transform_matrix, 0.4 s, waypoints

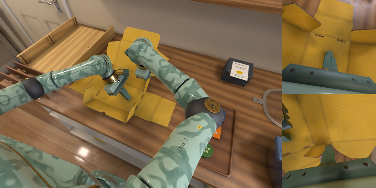R 607 -138 91, 36 -4 -93, 93 -10 36, 0. L 500 -64 18, -4 -51 -86, -99 10 -1, 0. Base. Camera 144 -269 605, 55 20 -81, 32 -95 -3
right matrix: 0.107 0.927 0.359 0.607 0.994 -0.099 -0.042 -0.138 -0.004 0.361 -0.932 0.091; gripper: 0.000
left matrix: -0.093 -0.995 -0.043 0.500 -0.854 0.102 -0.511 -0.064 0.513 -0.011 -0.859 0.018; gripper: 0.000
base: 0.000 0.000 0.000

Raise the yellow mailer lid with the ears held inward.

right matrix: 0.108 0.887 0.448 0.552 0.994 -0.094 -0.053 -0.131 -0.005 0.451 -0.892 0.088
left matrix: -0.092 -0.995 -0.044 0.500 -0.858 0.101 -0.503 -0.064 0.505 -0.008 -0.863 0.011
